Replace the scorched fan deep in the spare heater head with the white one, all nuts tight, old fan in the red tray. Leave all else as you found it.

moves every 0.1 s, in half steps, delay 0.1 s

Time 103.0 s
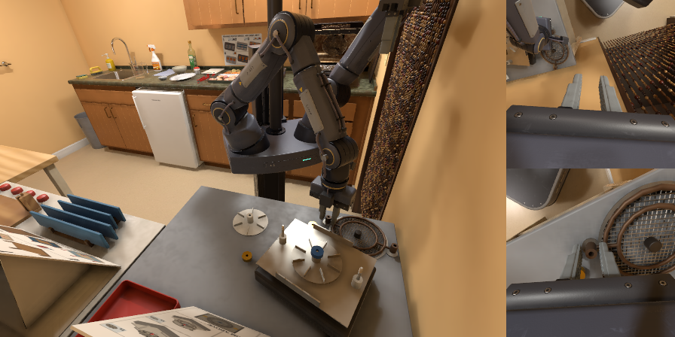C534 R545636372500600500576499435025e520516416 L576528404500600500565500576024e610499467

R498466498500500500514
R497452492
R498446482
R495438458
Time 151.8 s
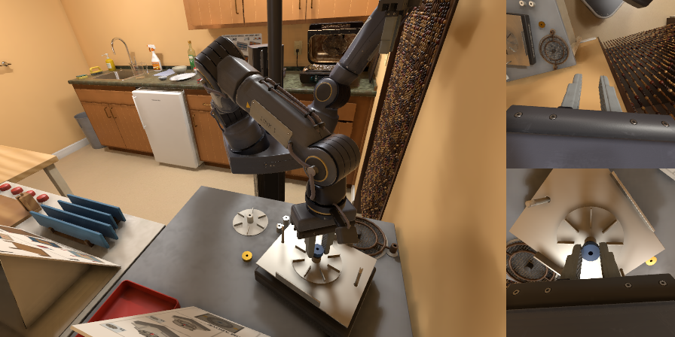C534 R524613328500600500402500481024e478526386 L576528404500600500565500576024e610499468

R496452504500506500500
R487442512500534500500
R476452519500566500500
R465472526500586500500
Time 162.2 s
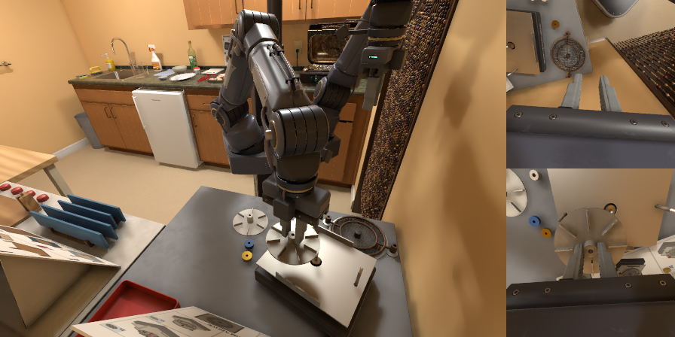C534 R511599328500600500576500435019e498515402 L564554385500600501565499576024e597497455

Le475490509
hold
hold
hold
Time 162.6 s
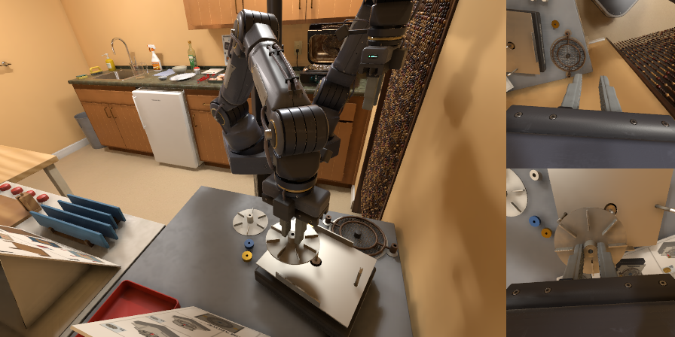C534 R511599328500600500576500435019e498514402 L564554385501600500565499576024e593494457

R476498503 L491518489
R448498502 L481538472498500500500
R415504500 L469562455
R398510502 L463576446
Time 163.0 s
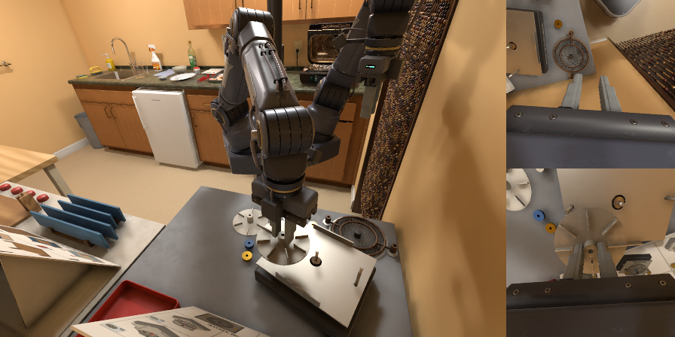C534 R504599328500600500576500435019e495513402 L561560381500600500565500576024e592495454

R390522503 L461584438
R396536502 L461582438
R402552502 L459584438
R416568502 L459584438
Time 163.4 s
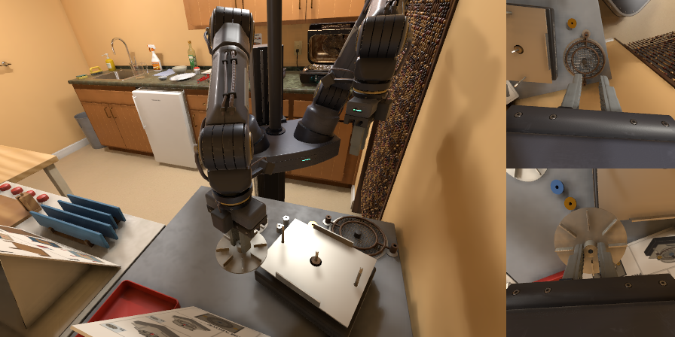C534 R481606328500600500576500435019e485512400 L553577368501600500565499576024e586500439

R444586503 L461584438
R472600501 L461584438
R490596501e505548459 L460586436
R496582502e508544465 L463582438
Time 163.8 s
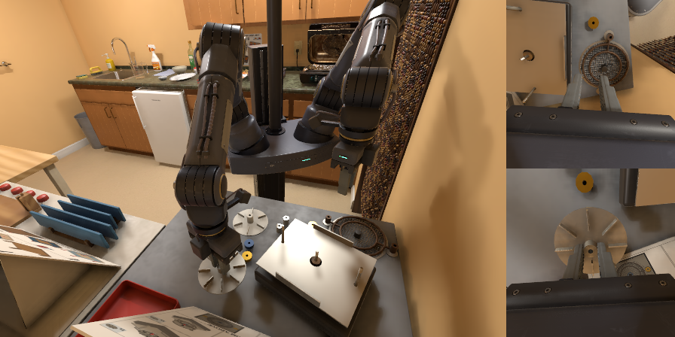C534 R471625328500600500576500435019e480519393 L545595354501600500565499576024e579510423

R500556502 L470568451
R500532504 L476550465
R502510504 L488524481
hold
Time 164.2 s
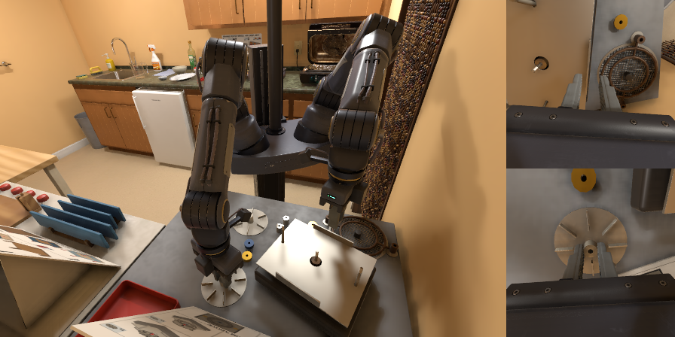C534 R471635328500600500576500435019e481525388 L538609344501600500565499576024e571521411

hold
hold
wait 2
L502496502
hold
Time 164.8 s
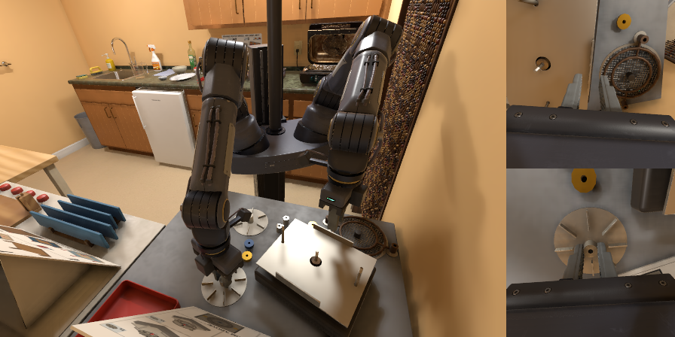C534 R471635328500600500576500435019e481525387 L538609344501600500565500576024e571522410

hold
L502498504
hold
L502498502
R500500502500500500510 L500508502
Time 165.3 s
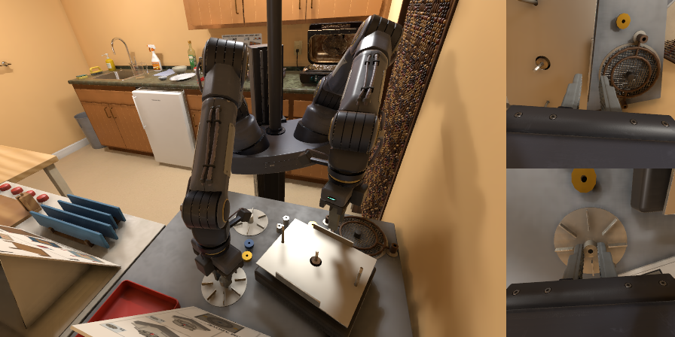C534 R471635328500600500576500435019e481525387 L539609344500600500565500576024e571522411

R500500502500500500509 L500524504500498500500
R500494502 L500538504
R502484502 L500544504
R502472502 L498540504
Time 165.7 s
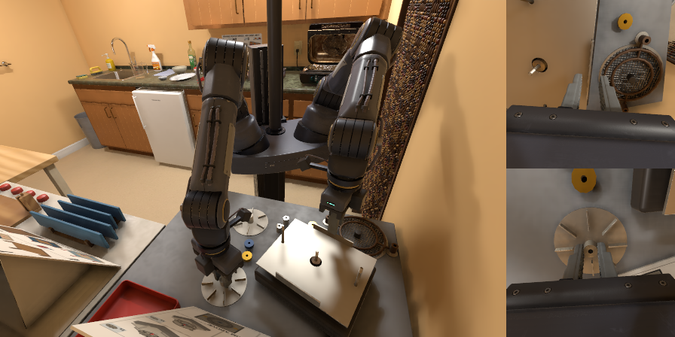C534 R471635328500600500576500435025e481525387 L539613344501600500564500577024e571524409

R500462502 L500528504
R500456504 L500516502500500500476
R500454504
R500466504
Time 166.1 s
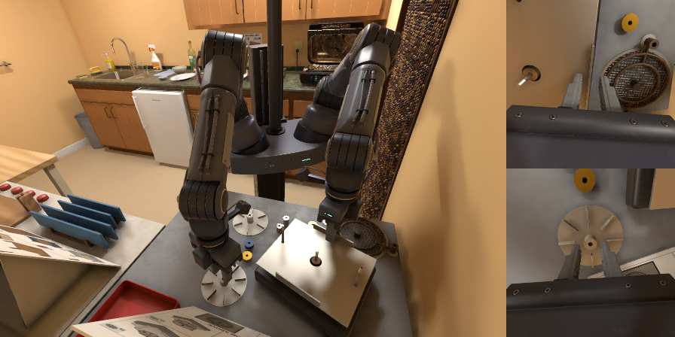C534 R471628328500600500576500435028e481522390 L539620344501600500564500577024e570526408

R500482502
hold
R502498502
hold
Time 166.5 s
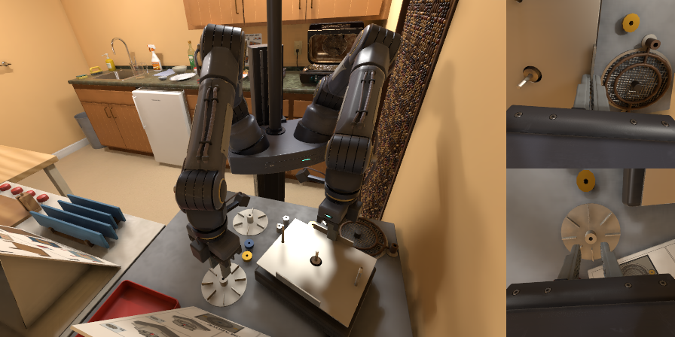C534 R471624328500600500576500435028e481519392 L538620344501600500564500577002e570527408

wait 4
R502496504
hold
R502496502
R502498502
hold
L502496504
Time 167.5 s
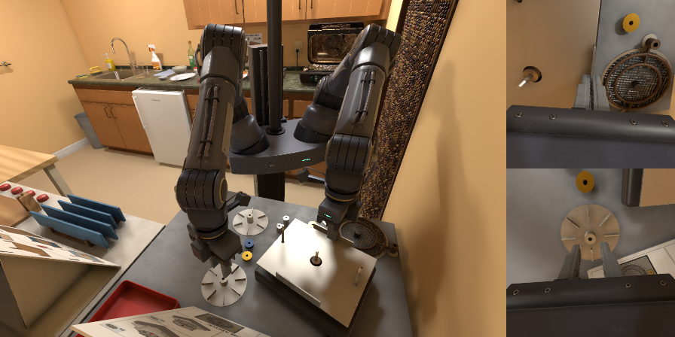C534 R471624328500600500576500435028e481519392 L538620344501600500564500577002e570527408

L502480504
L502462504
L502446504498498502500
L502444504
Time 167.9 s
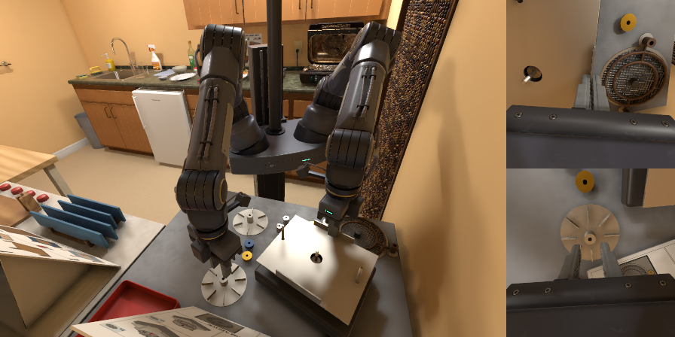C534 R471624328500600500576500435028e481519392 L538616344501600501564499576002e570525408

L502442504
L503442508
L513438521
R504496504498496500500 L525442539
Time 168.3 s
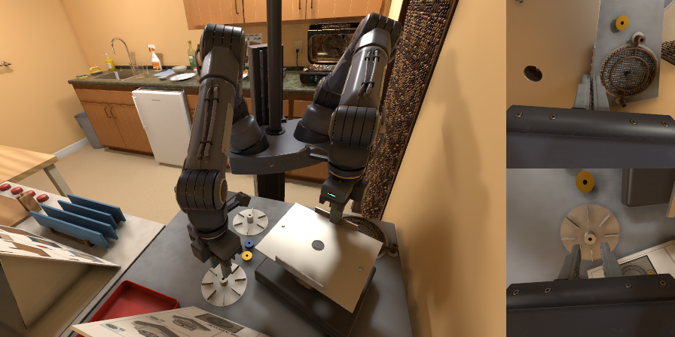C534 R471624328500600500576500435028e481519392 L538605345500600500564500577002e571521411

R523482503498472500500 L538458568
R543468503500444500500 L549480589
R567452502500430500500 L556494600
R585440502500428500500 L558496602
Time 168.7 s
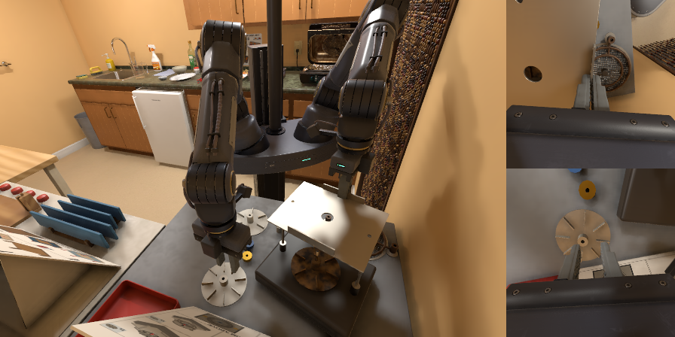C534 R477620329500600500591500457028e481517394 L547598360500600500564500577002e578510422

R593434503500428500500 L556496602
R595434503500428500500 L556496598
R599442502500428500500 L546496583
R601456502500428500500 L531496561
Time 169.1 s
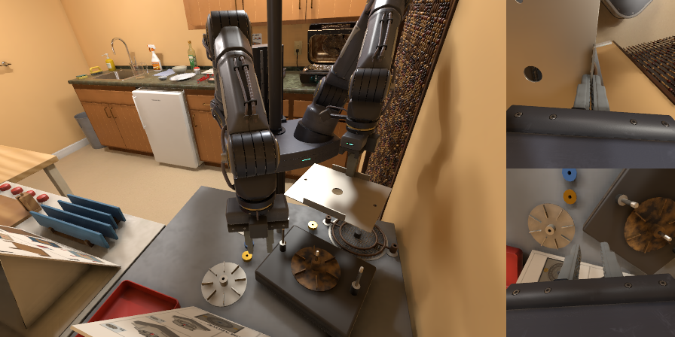C534 R496606329500600500600500509028e484513398 L559598380500600500564500577002e588500439

R605474502500430500500 L516498532
R605488502500430500500
R591496501500428500500e539524489
R567498502498432500500
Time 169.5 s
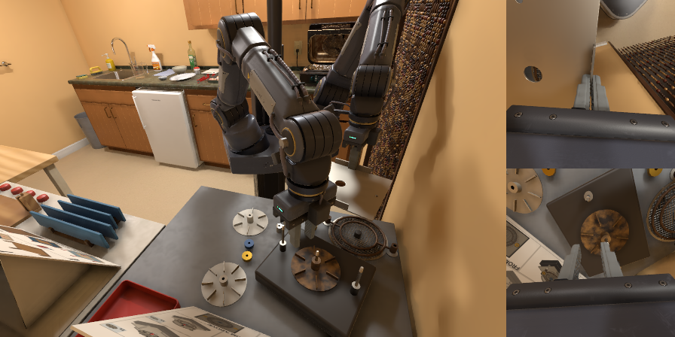C534 R518602329500600500582500558028e490515398 L562599386500600500564500577002e591498446

R534498502498460500500
hold
R500498502500498498500
R498498502
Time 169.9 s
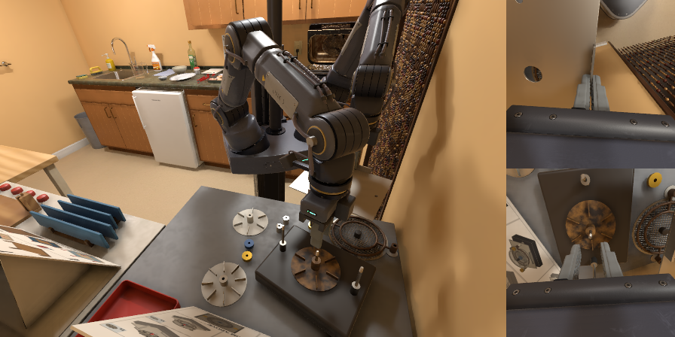C534 R525602329500600500565500576028e494518397 L562598386500600500564500577002e591498445

hold
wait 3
R496498502
hold
hold
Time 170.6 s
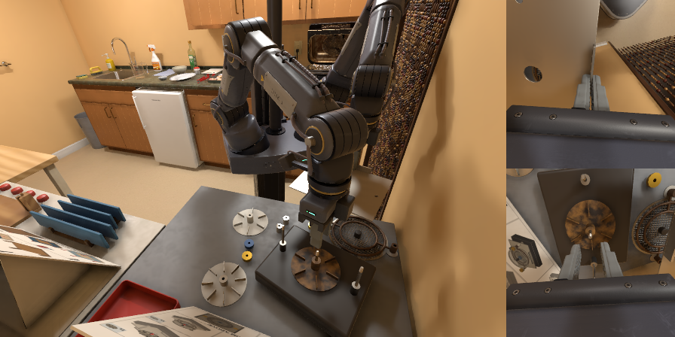C534 R525602329501600500565500576028e493517397 L562598386500600500564500577002e591498445

hold
R500518502
R500538502500500502500
R500562504 L498498500
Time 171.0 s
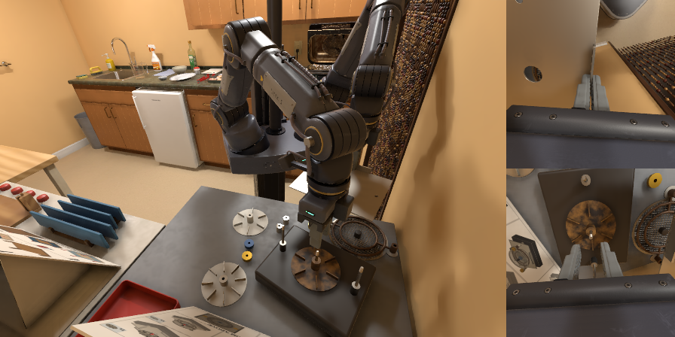C534 R525603328501600499565500576028e493518396 L562598386500600500564500577002e591498445

R500574502
R498572502
R498556502 L498496502
R500538504
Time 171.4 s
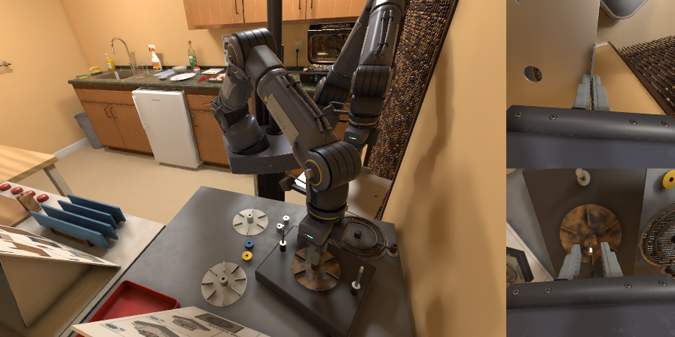C534 R525617328500600500565500576028e496523393 L562599385500600500564500577002e590498445

R498526504
R498512502
hold
hold
